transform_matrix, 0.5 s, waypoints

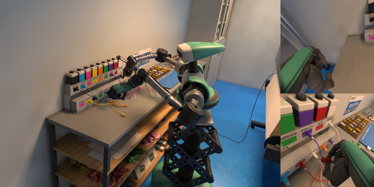R 576 -198 160, 32 3 -95, 7 -100 0, 0, tips 16 37 104, 18 57 108, 7 45 63, -10 43 56, -22 42 51. L 490 339 222, 24 -12 -96, -89 -41 -18, 13, tips 17 -27 106, 17 -67 108, 6 -43 74, -10 -40 66, -21 -39 60. Base. Camera 208 1455 756, 12 -91 -39, -98 -17 9
right matrix: 0.944 0.073 0.322 0.576 0.068 -0.997 0.026 -0.198 0.323 -0.003 -0.946 0.160; gripper: 0.000; thumb: 0.016 0.037 0.104; index: 0.018 0.057 0.108; middle: 0.007 0.045 0.063; ring: -0.010 0.043 0.056; little: -0.022 0.042 0.051
left matrix: 0.378 -0.893 0.245 0.490 -0.903 -0.414 -0.116 0.339 0.205 -0.178 -0.963 0.222; gripper: 0.013; thumb: 0.017 -0.027 0.106; index: 0.017 -0.067 0.108; middle: 0.006 -0.043 0.074; ring: -0.010 -0.040 0.066; little: -0.021 -0.039 0.060
base: 0.000 0.000 0.000

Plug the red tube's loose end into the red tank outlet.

right matrix: 0.860 -0.341 0.380 0.592 -0.310 -0.940 -0.142 -0.305 0.406 0.005 -0.914 0.146; thumb: 0.021 0.062 0.087; index: 0.024 0.032 0.087; ring: -0.011 0.043 0.057; little: -0.021 0.041 0.051
left matrix: 0.378 -0.893 0.245 0.489 -0.903 -0.414 -0.115 0.338 0.204 -0.178 -0.963 0.222; index: 0.018 -0.067 0.108; middle: 0.006 -0.044 0.074; ring: -0.010 -0.040 0.065; little: -0.021 -0.039 0.059
base: 0.000 -0.001 0.000
